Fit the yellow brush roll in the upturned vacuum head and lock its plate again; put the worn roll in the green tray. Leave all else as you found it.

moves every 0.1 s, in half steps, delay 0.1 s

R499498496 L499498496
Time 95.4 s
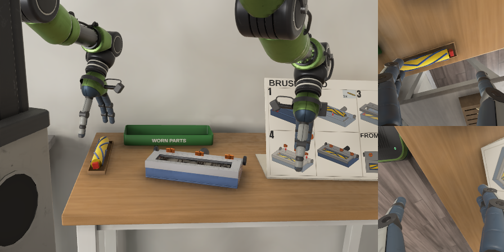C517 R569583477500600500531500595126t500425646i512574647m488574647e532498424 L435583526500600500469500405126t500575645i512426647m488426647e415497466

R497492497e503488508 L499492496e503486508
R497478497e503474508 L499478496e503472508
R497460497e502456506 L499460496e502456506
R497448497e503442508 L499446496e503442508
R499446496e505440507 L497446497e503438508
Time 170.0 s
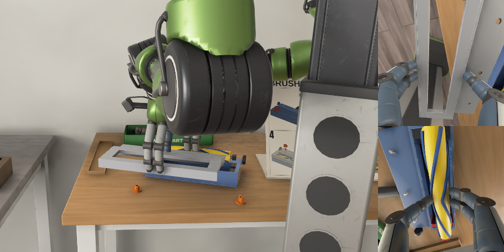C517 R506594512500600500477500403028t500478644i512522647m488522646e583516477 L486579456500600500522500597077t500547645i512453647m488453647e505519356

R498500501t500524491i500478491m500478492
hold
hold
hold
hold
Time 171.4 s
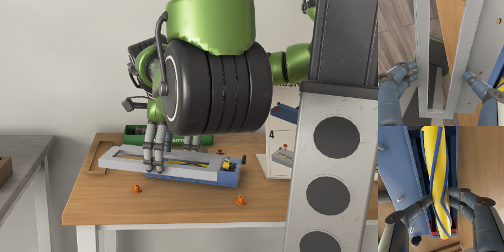C517 R506601514497600492478492403028t500477645i512522646m488522646e579516472 L486579456500600500522500597077t500547645i512453647m488453647e505519356

hold
hold
hold
R500500500t500519493i500484494m500484494
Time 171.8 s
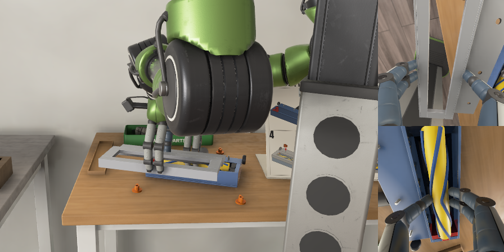C517 R506603514497600492478492403028t500477645i512522646m488522646e579517472 L486579456500600500522500597077t500547645i512453647m488453647e505519356

Rt500506498i500494498m500494498
Rt500499500i500501500m500501500
Rt500498500i500502500m500502500
Rt500497500i500502500m500502500
Rt500498500
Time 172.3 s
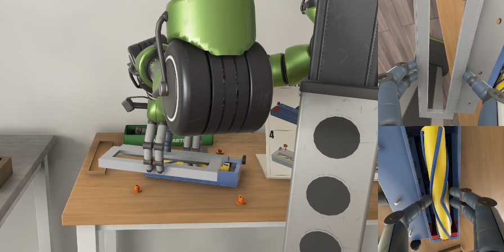C517 R506603514497600492478492403031t500476645i512524646m488524647e579517472 L486579456500600500522500597077t500547645i512453647m488453647e505519356

Rt500498500
R500500500
Rt500497501
R500498500
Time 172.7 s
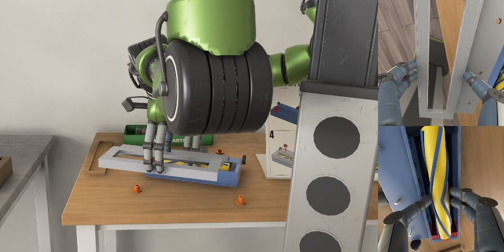C517 R506603514497600492478492403032t500476644i512525646m488525647e579517472 L486579456500600500522500597077t500547645i512453647m488453647e505519356

R500496500t500496501
R500482500
R500464500
R502442499
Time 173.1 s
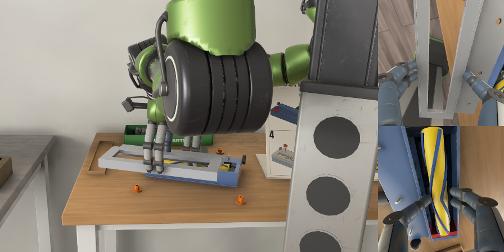C517 R506602514497600492478492403035t500473645i512525646m488525647e579517472 L486579456500600500522500597077t500547645i512453647m488453647e505519356

R502428499t500501500i500501500m500501500
R502430499
R502442499t500501500
R502462499
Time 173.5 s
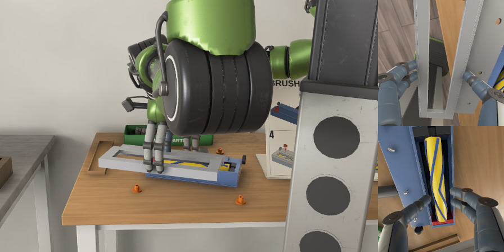C517 R506592514497600492478492403036t500473645i512525647m488525647e582515471 L486579456500600500522500597077t500547645i512453647m488453647e505519356

hold
hold
hold
hold
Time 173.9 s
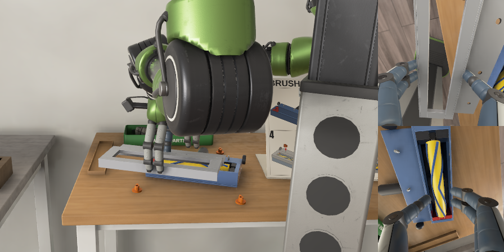C517 R506588514497600492478492403036t500473645i512525647m488526647e582515471 L486579456500600500522500597077t500547645i512453647m488453647e505519356

R497484516t500504500i500496500m500496500 L506504517
R495468534t500505500i500495500m500495500 L514508540
R490442561m500495500 L525514570
R485424584t500505500i500495500m500495500 L533520599
R483404606t500505500i500496500m500495500 L542524623
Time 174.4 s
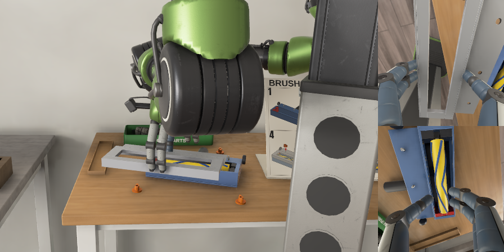C517 R505585518497600492478492403027t500477645i512521647m488522647e580516468 L488580460500600500522500597077t500547645i512453647m488453647e503520359

R483394619t500506499i500496499m500495499 L548528642
R485394618t500502500i500498500m500498500 L552530651500500500500
R488402608t500506498i500495499m500495499 L553530655
R491420588t500499501i500500501m500500501 L554530657498498501500
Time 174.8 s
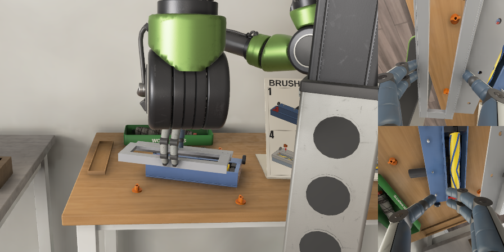C517 R502570534497600492477491403017t500483645i512517646m488517646e566520467 L494584480500600499522501597077t500547645i512453647m488453647e498524377

R494438566 L552528653
R497462539t500497501m500502500 L550528641
Ri500501500 L543528621
R499490504m500501500 L531532582
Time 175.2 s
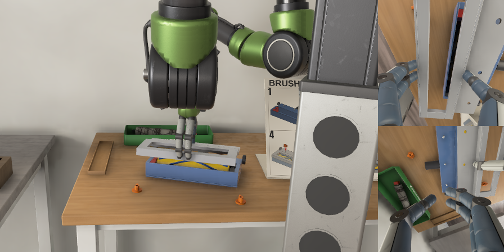C517 R501559546497600492478491403017t500482646i512517647m488516647e556523472 L502590504499600498522503598077t500547645i512453647m488453647e497523402

L519536546502500499500
L509530518
R501498496
hold
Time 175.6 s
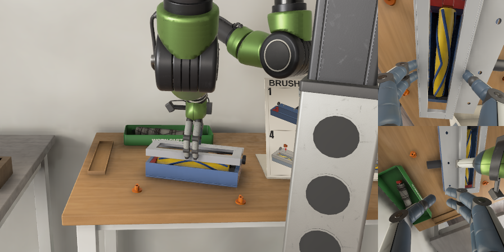C517 R501558547497600492478491403018t500482645i512517647m488517647e555523473 L506595514499600497521503598077t500547645i512453647m488453647e498520414

hold
hold
hold
hold
hold
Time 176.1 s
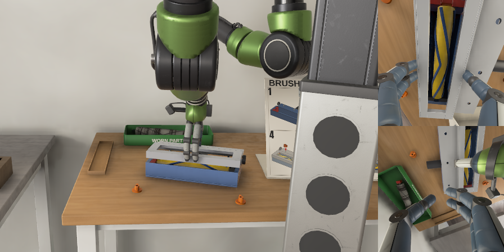C517 R501558547497600492478491403018t500482645i512517647m488517647e555523473 L506596515500600498521502598077t500547645i512453647m488453647e498520414

R501498496 L501496496
R500498494
hold
hold
hold
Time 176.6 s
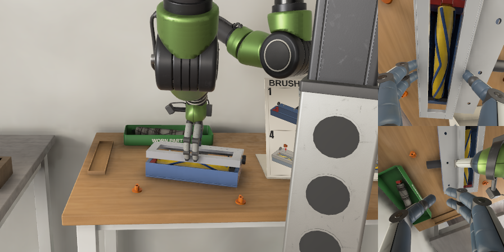C517 R501558547497600492478491403018t500482645i512517647m488517647e555523473 L506596515500600498521502598077t500547645i512453647m488453647e498520414

hold
L501502496
L499508496502502499500
L498512494
L496514495
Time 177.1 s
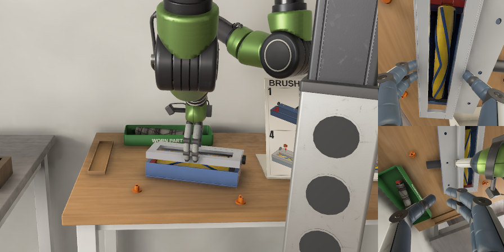C517 R501558547497600492478491403018t500482645i512517647m488517647e555523473 L506596514500600498522502598077t500547645i512453647m488453647e498520414

L499512496
L499512496
L499512498
L501514497
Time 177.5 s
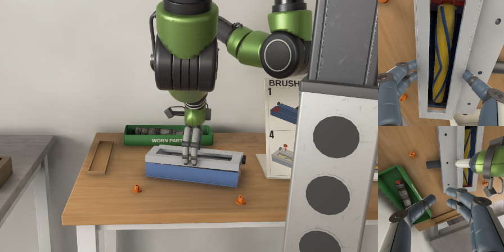C517 R501558547497600492478491403018t500482645i512517647m488517647e555523473 L506599514500600499522501597077t500547645i512453647m488453647e498520414

L501514496
L501516496
L500516494
L501514496
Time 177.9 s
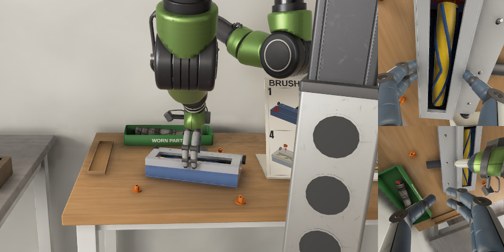C517 R501558547497600492478491403018t500482645i512517647m488517647e555523473 L505601514500600499522501597077t500547645i512453647m488453647e498520415

L501508496
hold
hold
L501500496
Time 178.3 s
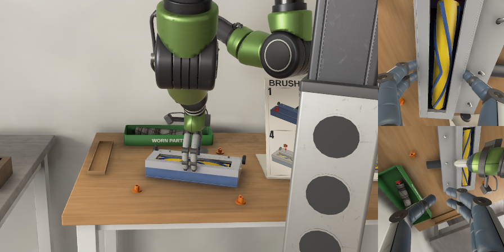C517 R501558547497600492477491403018t500482645i512517647m488517647e555523473 L506603514500600499522501597077t500547645i512453647m488453647e498520415

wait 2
Lt500485499i500512499m500512499
Lt500501500i500500501m500500501
Lt500501500i500499500m500499500
Lt500502500i500497500m500497500
Lt500503500i500496500m500496500
Lt500507500i500494500m500494500
Li500496500m500496500
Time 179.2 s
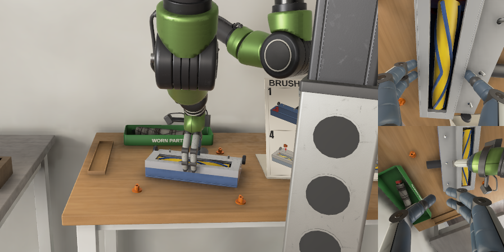C517 R501558547497600492478491403018t500482645i512517647m488517647e555523473 L505603514500600499522501597085t500551645i512449647m488449647e498520415

Lt500503501
hold
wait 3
L501496497
hold
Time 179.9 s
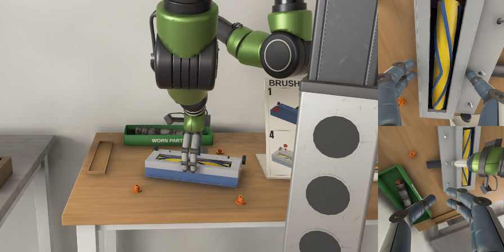C517 R501558547497600492478491403018t500482645i512517647m488517647e555523473 L505603514500600499522501597092t500555646i512446647m488446647e498520415

L501486497
L501470497
L499450485500504500500
L494434464500508500500
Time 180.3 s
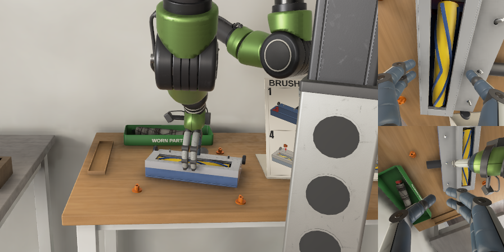C517 R501558547497600492478491403018t500482645i512517647m488517647e555523473 L506600514500600499522501597092t500555646i512446647m488446647e498520415

R496500489501502502500 L485438429500516500500
R484508474501508502500 L477456389500524500500
R467518450500516500500 L474478361500532500500
R448530425500524500500 L471490342500536500500
